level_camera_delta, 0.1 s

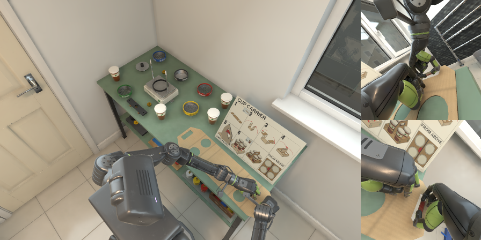R 386 1267 362, -3 100 1, 75 2 66, 15, tips 17 25 107, 18 66 108, 6 45 65, -10 42 58, -21 41 52. L 351 1256 408, 53 81 -24, -74 58 33, 0, tips 21 -44 80, 17 -48 125, 7 -44 75, -10 -40 66, -22 -38 60. Base. Camera 1266, -2 81 59, 100 3 0

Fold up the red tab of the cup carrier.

R501498499510500509485t499503498i501494498m500500501r499500501l500500501 L497512502501500502500t500500500i503514494m500500500r500500500l500500500
